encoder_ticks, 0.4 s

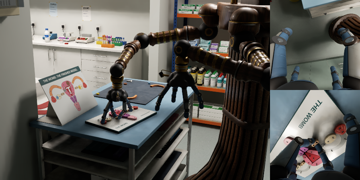R joints 16 82 -105 79 85 -74 113, 729 12 41, -1 0 -100, 65 -76 0, 9, tips 0 -14 178, 125 0 172, -1 15 179, -126 0 172. L joints 86 78 -83 131 85 -103 132, 479 431 234, 0 0 -100, -2 -100 0, 195, tips 0 110 179, 110 0 179, 0 -110 179, -110 0 179. Torso joints 397. Base. Camera 963 1904 774, -17 -94 -29, -98 17 1
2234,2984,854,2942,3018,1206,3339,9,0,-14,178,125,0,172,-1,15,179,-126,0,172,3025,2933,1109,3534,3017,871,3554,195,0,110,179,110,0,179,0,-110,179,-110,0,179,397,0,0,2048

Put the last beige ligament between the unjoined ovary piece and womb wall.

2233,2978,852,2939,3013,1210,3339,0,0,-10,176,125,0,172,0,8,175,-125,0,172,3026,2933,1109,3534,3017,871,3554,195,0,110,179,110,0,179,0,-110,179,-110,0,179,397,0,0,2048
